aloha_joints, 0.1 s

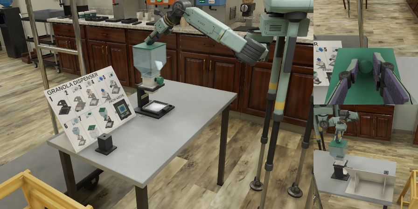R joints -85 100 61 103 75 65 -5, 771 172 401, 72 -28 -64, -35 -93 1, 27. Torso joints 614. Base. Camera 375 1539 686, 24 -88 -42, -97 -25 -4
[-1.477, 1.749, 1.062, 1.799, 1.315, 1.132, -0.081, 0.22, 0.614, 0.000, 0.000, 0.000]

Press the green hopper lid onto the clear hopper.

[-1.480, 1.736, 1.075, 1.811, 1.328, 1.121, -0.081, 0.00, 0.614, 0.000, 0.000, 0.000]
